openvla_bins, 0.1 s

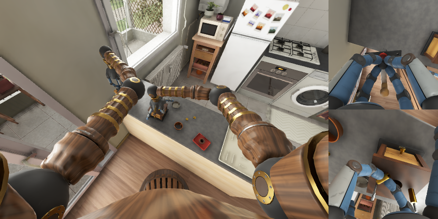R -33 4 1026, 15 46 88, -58 -67 46, 9, tips 0 -12 162, 137 0 165, 0 16 162, -137 0 165. L -379 -212 979, 0 56 83, 84 -45 31, 17, tips 0 17 178, 17 0 178, 0 -20 179, -19 0 179. Base. Camera 1865, 0 -56 -83

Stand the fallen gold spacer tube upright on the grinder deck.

128 128 128 128 128 128 0 128 128 128 126 128 129 128 128 128 130 128 129 128 128 128 128 128 128 2 128 128 128 128 128 128 128 128 128 128 128 128 128 128 128
